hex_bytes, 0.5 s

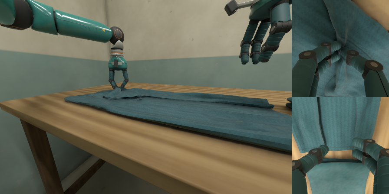R 273 -34 260, 0 100 0, 41 0 91, 40, tips 0 -29 146, 12 28 147, -12 28 147. L -135 85 501, -1 100 0, 100 1 5, 0, tips 0 8 147, 12 -6 148, -12 -7 148. Base. Head 34 15. Camera 114, 0 26 97, 100 0 0

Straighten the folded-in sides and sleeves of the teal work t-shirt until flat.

800800800800800800AD08008008008008008008008008008007EB79A8017E3800FFF8007747CE8008277D980086C7D6800800800800800
